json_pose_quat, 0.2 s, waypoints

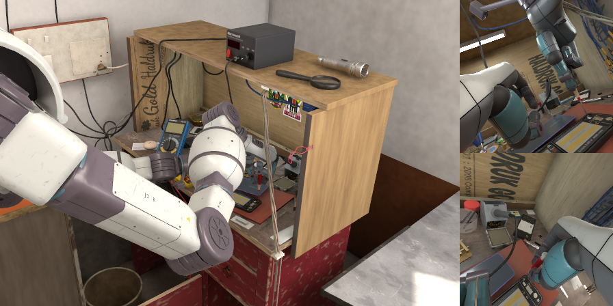R 793 -5 854, 10 7 -99, 71 -71 2, 0, tips 21 44 153, 24 70 155, 9 56 79. L 790 97 827, 69 -31 -65, -65 11 -75, 0, tips 24 -45 133, 27 -72 136, 9 -54 92. Base. Camera -74 -853 1592, 58 66 -47, 76 -65 3
{"right": {"position": [0.793, -0.005, 0.854], "rotation": [0.016, -0.922, -0.381, -0.058], "gripper": 0.000, "thumb": [0.021, 0.044, 0.153], "index": [0.024, 0.070, 0.155], "middle": [0.009, 0.056, 0.079]}, "left": {"position": [0.790, 0.097, 0.827], "rotation": [0.197, -0.556, 0.719, -0.369], "gripper": 0.000, "thumb": [0.024, -0.045, 0.133], "index": [0.027, -0.072, 0.136], "middle": [0.009, -0.054, 0.092]}, "base": [0.000, 0.000, 0.000]}

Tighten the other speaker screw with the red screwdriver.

{"right": {"position": [0.792, -0.005, 0.852], "rotation": [-0.003, -0.954, -0.295, -0.054], "thumb": [0.024, 0.057, 0.149], "index": [0.026, 0.056, 0.150]}, "left": {"position": [0.791, 0.097, 0.827], "middle": [0.009, -0.054, 0.093]}}
